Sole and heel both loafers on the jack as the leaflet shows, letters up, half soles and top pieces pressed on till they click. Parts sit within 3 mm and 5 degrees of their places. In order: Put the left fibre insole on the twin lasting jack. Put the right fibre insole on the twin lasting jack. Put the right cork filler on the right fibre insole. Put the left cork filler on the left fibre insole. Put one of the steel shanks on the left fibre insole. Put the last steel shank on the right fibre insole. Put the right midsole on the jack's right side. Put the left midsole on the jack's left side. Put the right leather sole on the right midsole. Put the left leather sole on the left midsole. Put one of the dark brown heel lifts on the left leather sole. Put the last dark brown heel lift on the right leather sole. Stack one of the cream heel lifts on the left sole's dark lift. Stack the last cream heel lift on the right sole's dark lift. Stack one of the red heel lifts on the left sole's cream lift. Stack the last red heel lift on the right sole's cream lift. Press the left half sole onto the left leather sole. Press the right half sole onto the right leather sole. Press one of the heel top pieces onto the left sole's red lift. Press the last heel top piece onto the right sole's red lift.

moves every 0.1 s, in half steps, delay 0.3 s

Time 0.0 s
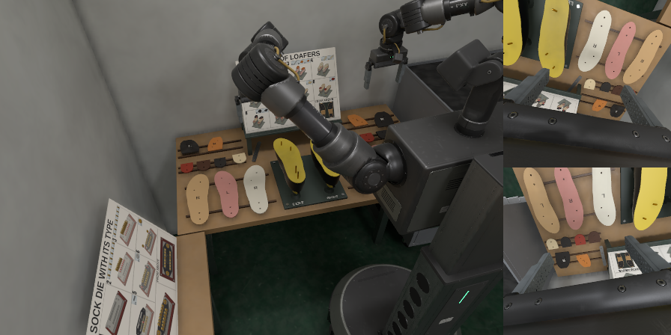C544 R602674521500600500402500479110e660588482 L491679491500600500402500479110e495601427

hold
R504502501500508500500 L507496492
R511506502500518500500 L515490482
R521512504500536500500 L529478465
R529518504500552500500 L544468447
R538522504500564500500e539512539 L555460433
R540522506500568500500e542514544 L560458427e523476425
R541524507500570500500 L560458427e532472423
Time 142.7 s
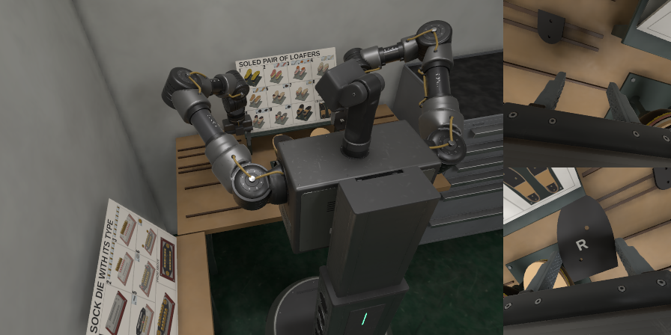C544 R574723533501598518600500498083e629631510 L468737522501600499598500521064e434640477

R437508446 L440546517e481548496
R457506464 L461532511502504502500e487536497
R478502482 L481514506
R494502493
hold
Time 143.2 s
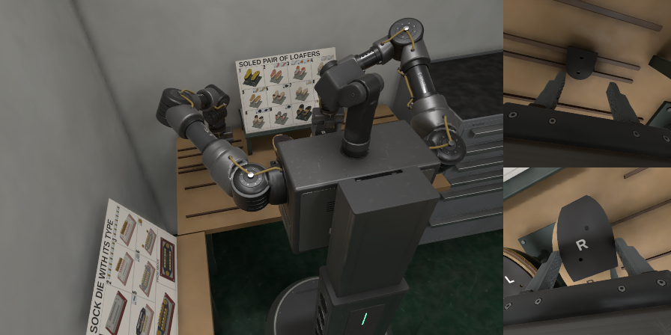C544 R554724516501598518600499499083e608629511 L448752527501600499599500516064e427655476

hold
L500500500
R500502500500502500500 L500506500
R502508498500504500500 L500518498
R502516498500504500500 L500528498
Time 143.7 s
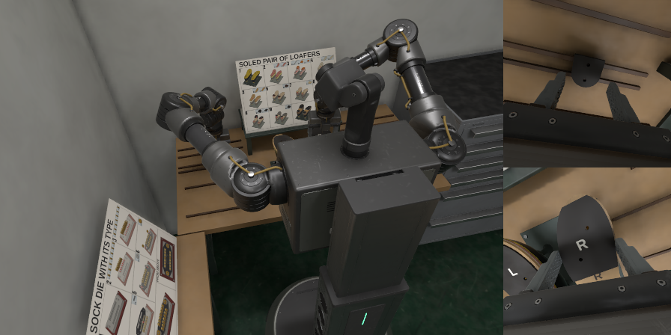C544 R551724514500598518600500499083e605629510 L446754528500600500599500515064e426657476

R502518498 L500534498
R500518500 L500532500
R500520500 L500530500
R500524500 L500520502
R500524500 L498512502
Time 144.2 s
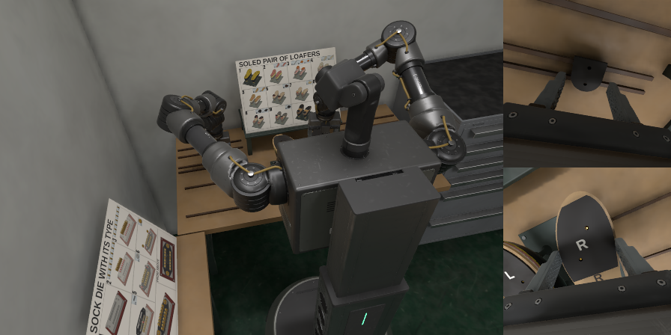C544 R551727513501598518600500497083e604631511 L446759527500600500599500515064e426660477

R500520500 L498506502500500500460
R500514500498500500500 L498502502500500500460
R500506500 L500500502500500500460
R500498500 L500500502500500500460
R500496500 L500500502500500500490
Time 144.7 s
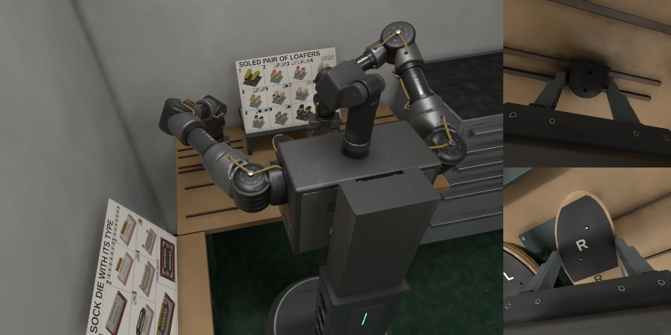C544 R551727513501598519600500496083e603631511 L445763527500600500599500515064e427663477

R500494500 L500500500500500500490
L500500500500500500490
hold
hold
hold
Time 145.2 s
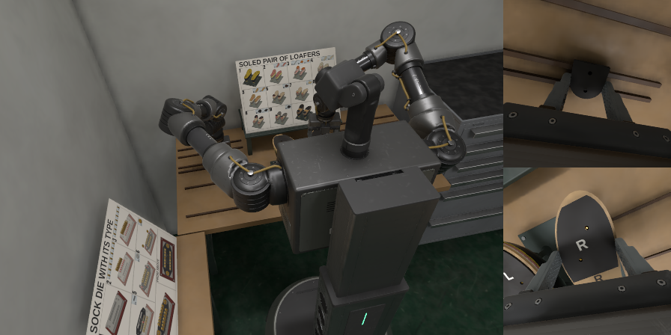C544 R551727513501598518600500496083e604631511 L445763528500600500599500515048e427663477

hold
R500498500500500500514 L502480498
R500500500 L507460494
L525442482
L548438465
L567436452498500498500
R502498500 L578438444
R506484499 L581438439e507454494
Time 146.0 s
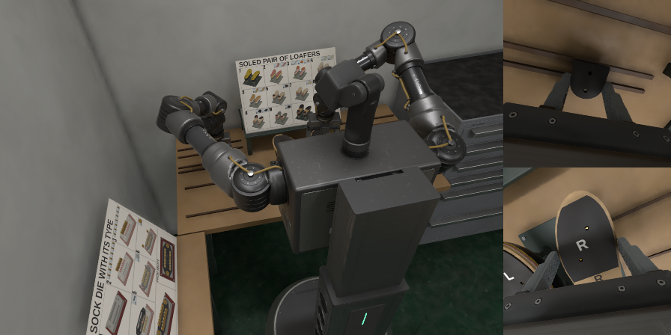C544 R551727513501598518600500496096e604631511 L447757526500600501599500515048e426659476

R515470501500500500468 L581440439
R543466501498498500500 L583440439
R574472502496496501500 L583440439
R598484509496494501500 L587438438e532448507
R604496518496494499500 L585438440e546430506
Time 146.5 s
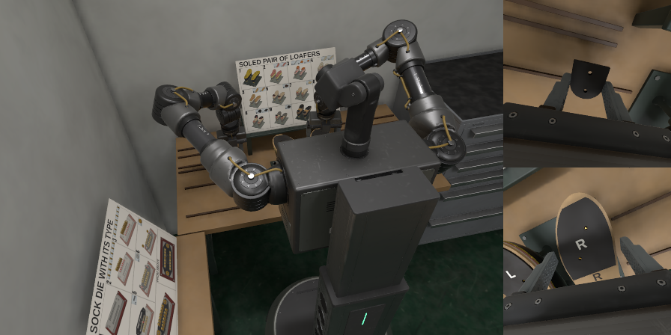C544 R552724514501598518600500496095e605629511 L465741513500600500599500515048e425648473

R601516531494494499500 L585440438e555428506
R591532543492494500500 L585446438e553438507
R585542553492494500500 L586454436
R582546558494494499500e571540495 L590464435
R580548558496494499500 L594476432
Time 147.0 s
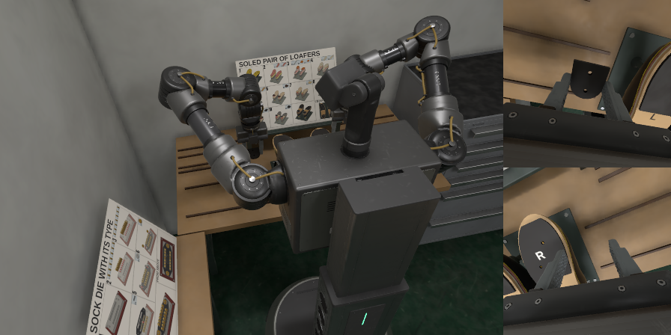C544 R574721517500599515600500501064e630629509 L486726498500600500599500515048e434634474

R580548558496494499500 L597488430
R580548558496494499500 L593500430
R580548558496494499500 L585508438
R580548558496494499500 L567510451
R580548556496494499500 L546506465
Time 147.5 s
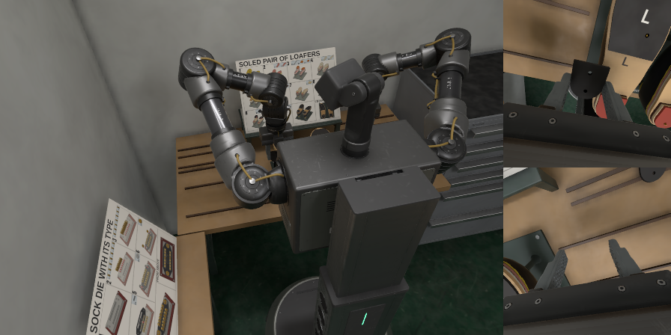C544 R595733531499600509600500506064e648640508 L508718482500600500599500515048e452624479

R578546559496494499500e516528499 L523504483
R578546559496494499500e513536501
R574542556496496499500e509542504 L500500498
R568542551496496499500e507544505
R551532538e499536506
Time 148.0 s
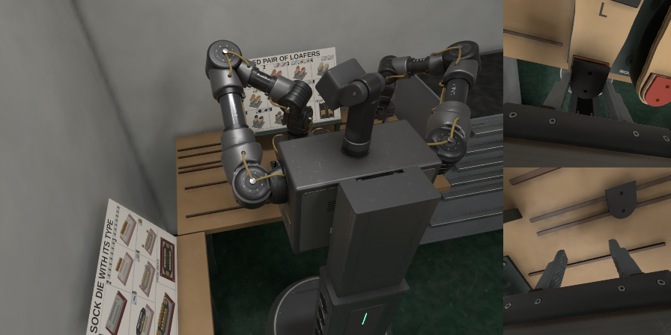C544 R615745545500600504599500511064e657649507 L523720471500600500599500515049e469623484

R534522525500498500500e501532504 L500500500
R517508513500498500500
hold
hold
hold
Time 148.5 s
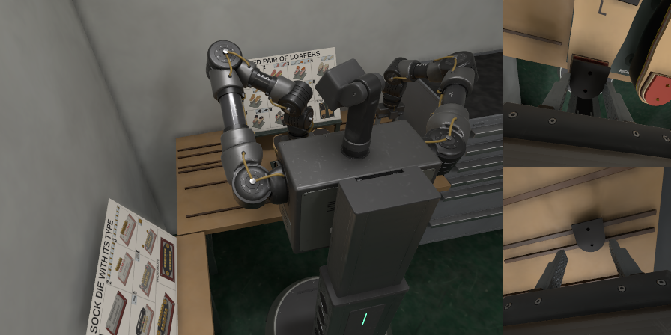C544 R630754556500600500599500515064e658658508 L523720471500600500599500515050e469623484

R500512500 L500506500
R498524500 L500510498
R498534500 L500514498e511502502
R498532502 L500512498e511504502
R500530500 L502514500
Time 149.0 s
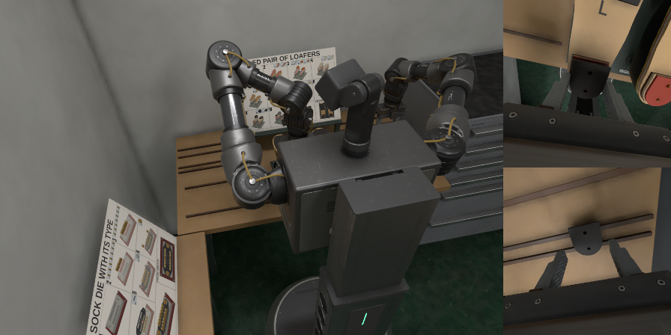C544 R631756557500600500599500515064e658660508 L523721471500600500599500515051e469624484

R500524500 L500514500
R500514500 L500516500
R500508500 L500522500500500500500
hold
L500520500
